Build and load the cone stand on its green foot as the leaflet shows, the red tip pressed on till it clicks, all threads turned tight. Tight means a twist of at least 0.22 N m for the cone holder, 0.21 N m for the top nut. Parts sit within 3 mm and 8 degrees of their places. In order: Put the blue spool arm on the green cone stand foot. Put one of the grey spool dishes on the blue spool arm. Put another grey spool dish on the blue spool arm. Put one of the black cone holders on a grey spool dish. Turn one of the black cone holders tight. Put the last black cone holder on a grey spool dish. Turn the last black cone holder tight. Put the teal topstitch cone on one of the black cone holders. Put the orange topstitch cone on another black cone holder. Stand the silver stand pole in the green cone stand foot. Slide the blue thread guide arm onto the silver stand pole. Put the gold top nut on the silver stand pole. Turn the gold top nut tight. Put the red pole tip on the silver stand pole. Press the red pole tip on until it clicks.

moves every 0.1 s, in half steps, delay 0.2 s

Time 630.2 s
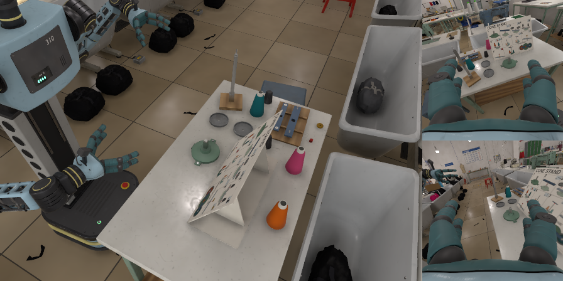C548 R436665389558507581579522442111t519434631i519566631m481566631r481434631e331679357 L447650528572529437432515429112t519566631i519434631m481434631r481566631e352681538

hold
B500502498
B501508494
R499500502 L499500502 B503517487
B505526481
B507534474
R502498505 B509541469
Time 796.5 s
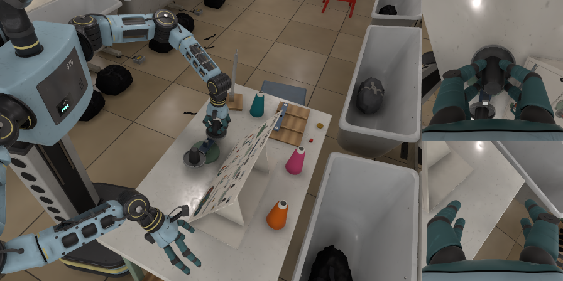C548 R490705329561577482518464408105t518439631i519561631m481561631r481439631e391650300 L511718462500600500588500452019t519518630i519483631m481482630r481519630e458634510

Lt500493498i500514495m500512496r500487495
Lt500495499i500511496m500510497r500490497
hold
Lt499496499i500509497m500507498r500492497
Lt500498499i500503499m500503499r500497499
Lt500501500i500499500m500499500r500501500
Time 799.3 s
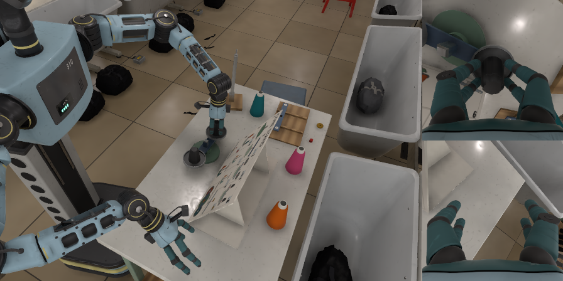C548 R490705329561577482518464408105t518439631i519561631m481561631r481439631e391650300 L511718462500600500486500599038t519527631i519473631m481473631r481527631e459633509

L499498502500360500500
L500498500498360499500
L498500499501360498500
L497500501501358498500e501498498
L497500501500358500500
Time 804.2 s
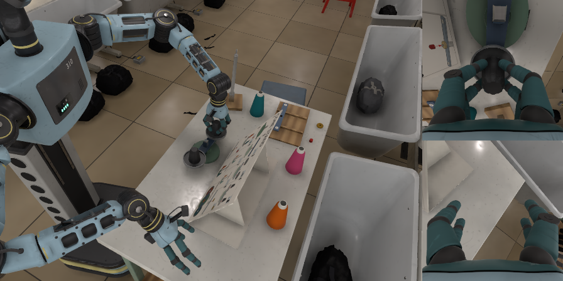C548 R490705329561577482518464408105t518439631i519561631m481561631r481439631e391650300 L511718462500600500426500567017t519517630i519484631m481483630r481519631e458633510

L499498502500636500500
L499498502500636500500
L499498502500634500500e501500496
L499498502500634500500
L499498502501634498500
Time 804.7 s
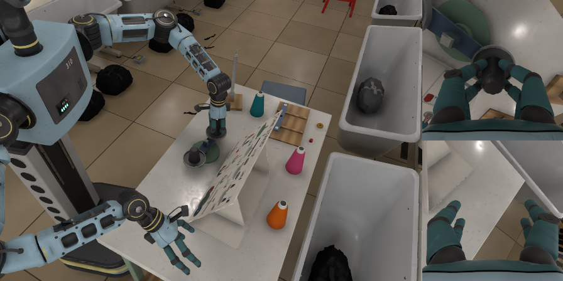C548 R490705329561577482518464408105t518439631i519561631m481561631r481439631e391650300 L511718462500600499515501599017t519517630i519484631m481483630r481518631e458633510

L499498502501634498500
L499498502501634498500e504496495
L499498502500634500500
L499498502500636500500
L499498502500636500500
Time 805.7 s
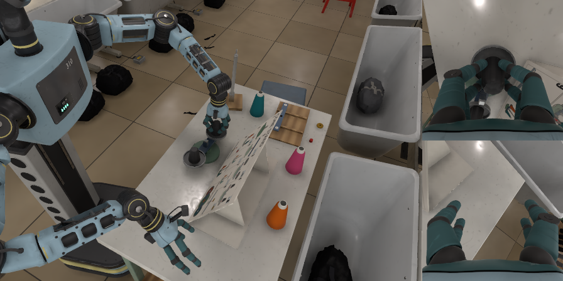C548 R490705329561577482518464408105t518439631i519561631m481561631r481439631e391650300 L511718462500600500591500459017t519517630i519484631m481483630r481518631e459633509

hold
L498498499
hold
Lt500494498i500512495m500511496r500487495
Lt500498500i500504499m500504499r500496499
Lt500501500i500499500m500499500r500501500
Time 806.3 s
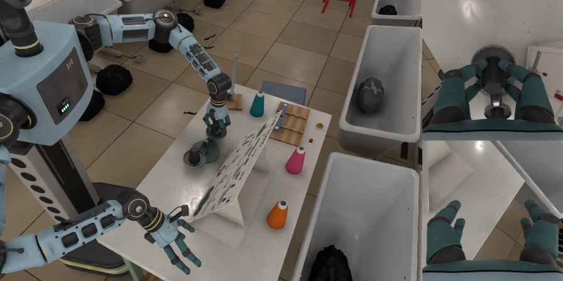C548 R490705329561577482518464408105t518439631i519561631m481561631r481439631e391650300 L511718462500600500580500441019t519518630i519482631m481482631r481519631e459633509

Lt500503500i500497500m500497500r500503500
Lt500505500i500496500m500495500r500505500
Lt499509501i500490500m500492500r500508500
Li500490499m500492500r500506500
Li500494499m500495500
L497498501500498500500t500501500i500499500m500499500
L499498502500486500500
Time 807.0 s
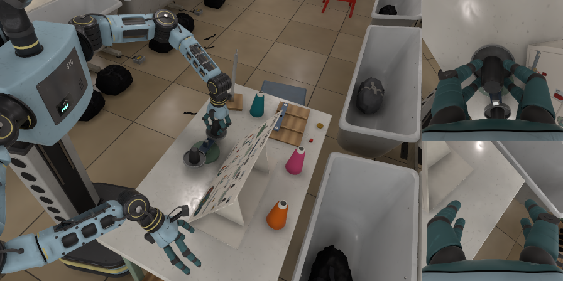C548 R490705329561577482518464408105t518439631i519561631m481561631r481439631e391650300 L511718462500600500580500441039t518527631i519472631m481473631r481527631e459633509

L499500502500468500500
L497500501500432500500
L497500501500398500500e501498496
L497498501500372500500
L497498501500362500500
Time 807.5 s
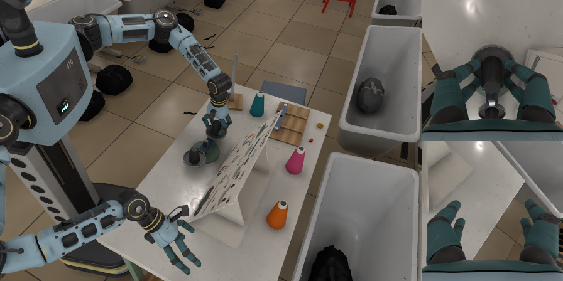C548 R490705329561577482518464408105t518439631i519561631m481561631r481439631e391650300 L511718462500600500595500469038t519527631i519473631m481473631r481527631e459633509

L498500499500358500500
L497500501500358500500e504500495
L499500502500358500500
L499498502500360500500
L498498499500360500500
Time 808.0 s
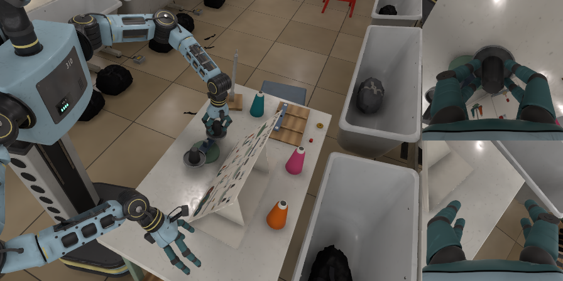C548 R490705329561577482518464408105t518439631i519561631m481561631r481439631e391650300 L511718462500600500583500556038t519527631i519473631m481473631r481527631e459633509

L498498499500360500500e501498496
L497498501500358500500
L497498501500358500500
L497500501500358500500e501500498
L497500501500360500500
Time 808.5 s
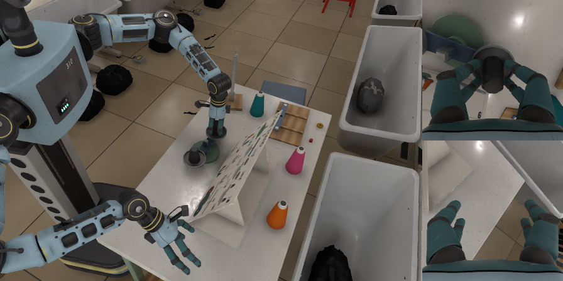C548 R490705329561577482518464408105t518439631i519561631m481561631r481439631e391650300 L511718462500600500495500600038t519527631i519473631m481473631r481527631e459633509

L498498499500360500500
L498498499500360500500e501498496
L497498501500358500500
L497498501500358500500
L497498501501358498500e501496498
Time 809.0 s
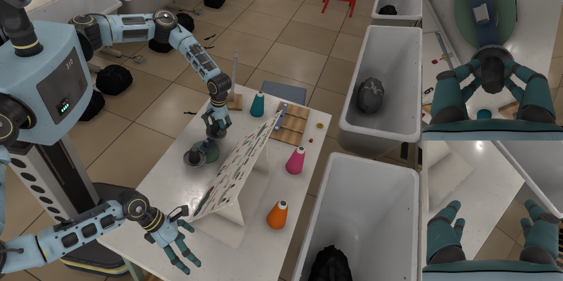C548 R490705329561577482518464408105t518439631i519561631m481561631r481439631e391650300 L511718462500600500412500548038t519527631i519473631m481473631r481527631e459633509

L497500501501360498500
L498500499501360498500
L498500499498360499500e501498498
L500498500498358499500
L499498502498358499500
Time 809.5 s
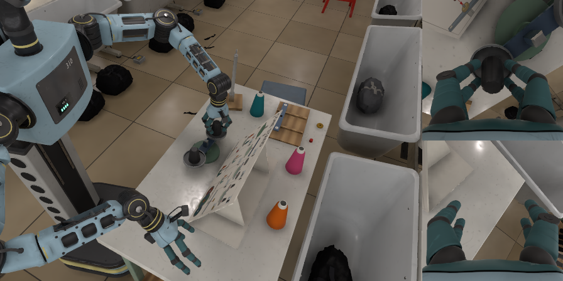C548 R490705329561577482518464408105t518439631i519561631m481561631r481439631e391650300 L511718462500600501413500450038t519527631i519473631m481473631r481527631e459633509

L499498502500358500500
L497498501500360500500e504500495
L497498501500360500500
L497498501500366500500
L497500501500404500500
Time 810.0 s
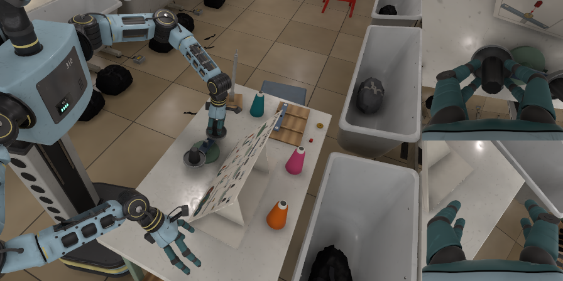C548 R490705329561577482518464408105t518439631i519561631m481561631r481439631e391650300 L511718462500600500497500400038t519527631i519473631m481473631r481527631e459632509

L497500501500448500500
hold
hold
L498498499
hold
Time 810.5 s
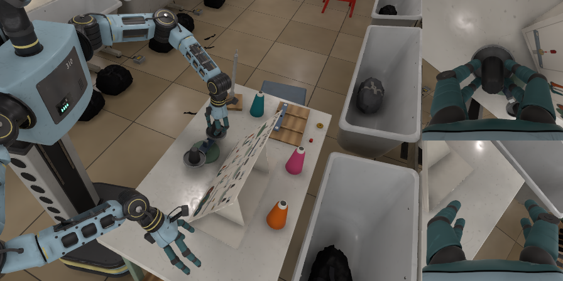C548 R490705329561577482518464408105t518439631i519561631m481561631r481439631e391650300 L511718462500600500548500412038t519527631i519473631m481473631r481527631e459633509

Lt500495500i500505500m500505500r500495500
hold
Lt500495500i500505500m500505500r500495500
Lt500495500i500505500m500505500r500495500
Lt500495500i500505500m500505500r500495500
Lt500495500i500505500m500504500r500495500
Lt500501500i500501500m500499500r500495500
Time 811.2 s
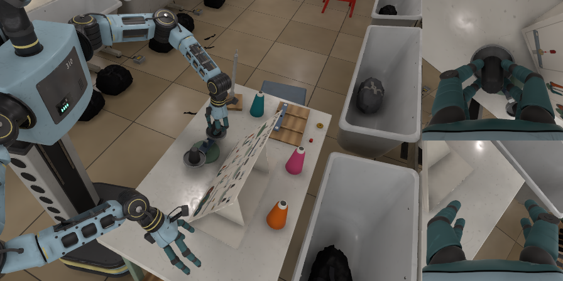C548 R490705329561577482518464408105t518439631i519561631m481561631r481439631e391650300 L511718462500600500548500412024t519520631i519479631m481480631r481521631e459633509

Lt500499499i500502499m500502499r500499499
Lt500495498i500509497m500508497r500493497
Lt500490497i500515495m500514495r500488495
L497498501500522500500t500492498i500513496m500512497r500489497
L497498501500564500500i500511496r500490497e505494493
L497498501500604500500m500510497
L498498499501626498500i500512496r500489496
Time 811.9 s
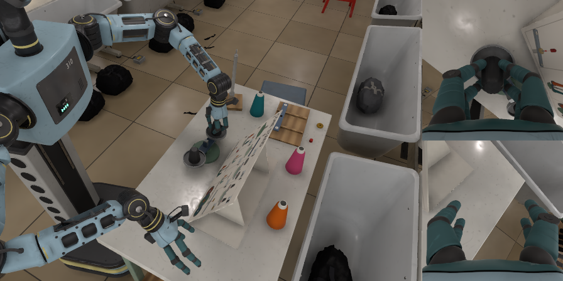C548 R490705329561577482518464408105t518439631i519561631m481561631r481439631e391650300 L511718462500600500537500407019t519517631i519482631m481483631r481517631e459633509

L498498499501632498500t500492497i500514495m500512495r500487495
L497498501500634500500t500491497i500515494m500514495r500485495
L499498502500634500500t500490496i500516493r500485494e501500498
L499498502500636500500i500516494
L500498500500636500500t499491497
